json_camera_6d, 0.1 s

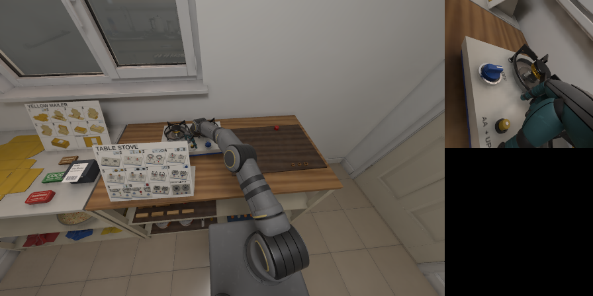R -190 -31 895, 0 68 74, -71 -52 48, 61, tips 13 -10 103, 13 89 104, 5 37 63. Base. Head -6 49. Camera 754, 0 -66 -75
{"arm": {"position": [-0.190, -0.031, 0.895], "rotation": [-0.706, 0.521, -0.480, -0.708, -0.520, 0.478], "gripper": 0.061, "thumb": [0.013, -0.010, 0.103], "index": [0.013, 0.089, 0.104], "middle": [0.005, 0.037, 0.063]}, "base": [0.000, 0.000, 0.000], "head": [-0.099, 0.851]}

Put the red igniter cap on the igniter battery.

{"arm": {"position": [-0.190, -0.043, 0.881], "rotation": [-0.706, 0.521, -0.480, -0.708, -0.520, 0.478], "gripper": 0.044, "thumb": [0.013, 0.005, 0.104], "index": [0.013, 0.078, 0.105], "middle": [0.005, 0.036, 0.063]}, "base": [0.000, 0.000, 0.000], "head": [-0.100, 0.850]}
